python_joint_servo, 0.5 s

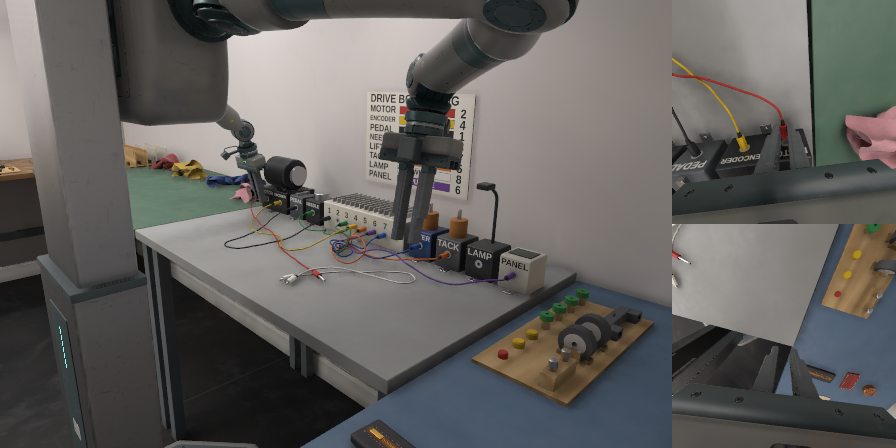R joints 74 85 -100 141 -102 83 48, 273 -413 211, -22 -2 -98, 14 -99 -1, 22. L joints 76 61 -118 74 -91 35 -162, 616 566 45, 24 0 -97, 0 100 0, 13. Torso joints 874. Base. Camera -338 -925 460, 64 72 -28, 75 -66 0
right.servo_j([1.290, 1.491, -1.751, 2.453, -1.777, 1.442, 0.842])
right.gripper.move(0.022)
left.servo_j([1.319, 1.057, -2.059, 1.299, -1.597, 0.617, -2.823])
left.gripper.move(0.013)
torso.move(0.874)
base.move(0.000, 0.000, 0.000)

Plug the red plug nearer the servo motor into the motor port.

left.servo_j([1.324, 1.048, -2.048, 1.280, -1.580, 0.626, -2.842])
left.gripper.move(0.000)
